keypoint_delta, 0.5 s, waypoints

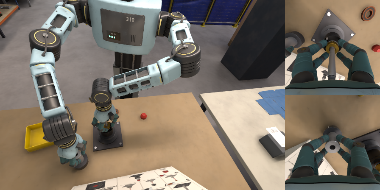R -199 614 215, 0 100 0, 21 0 98, 16, tips 19 -15 132, 19 16 132, -19 17 132, -19 -17 132. L -100 585 346, 0 100 0, 66 0 76, 24, tips 20 20 131, 19 -20 131, -19 -17 130, -19 19 130. Base. Camera 1544, 8 73 68, 99 -11 0

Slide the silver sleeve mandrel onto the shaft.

R499500500505501515498501484t500519489i500470483m500471484r500531482 L499497500510500511490500489t499507501i500493501m500489502r500508501 B500500500
